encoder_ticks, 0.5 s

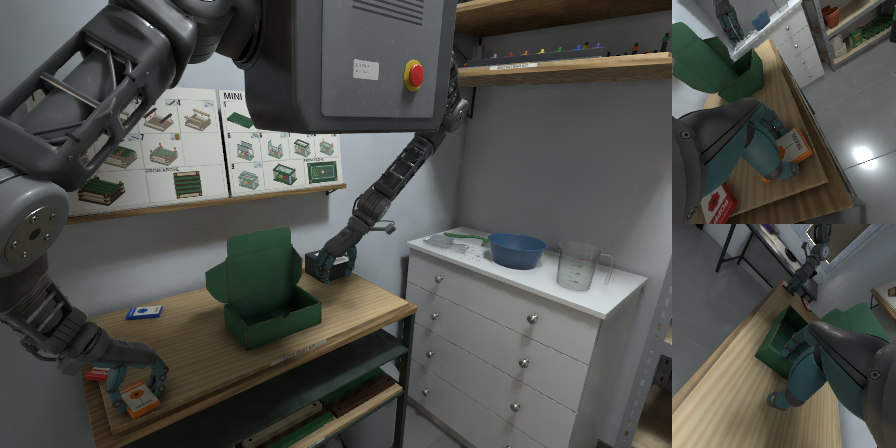R joints 54 64 -125 119 -7 -14 29, 225 -180 1011, 18 -1 -98, 7 100 0, 63, tips 15 8 124, 21 86 125, 4 86 125, -13 85 122. L joints -29 46 -16 87 90 -50 -108, 191 344 906, -1 0 -100, -8 100 0, 44, tips 16 -17 124, 21 -77 125, 4 -76 125, -13 -75 122. Torso joints 696. Base. Camera -505 443 1446, 73 -62 -29, -64 -77 2
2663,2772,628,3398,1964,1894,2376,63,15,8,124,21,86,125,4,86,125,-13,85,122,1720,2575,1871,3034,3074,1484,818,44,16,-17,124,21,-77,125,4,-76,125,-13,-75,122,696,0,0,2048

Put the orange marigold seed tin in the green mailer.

2663,2773,627,3399,1965,1894,2376,63,15,9,124,21,86,125,4,86,125,-12,85,122,1644,2640,1897,3203,2987,1548,1054,29,16,-42,118,21,-60,122,4,-68,123,-13,-71,121,696,0,0,2048
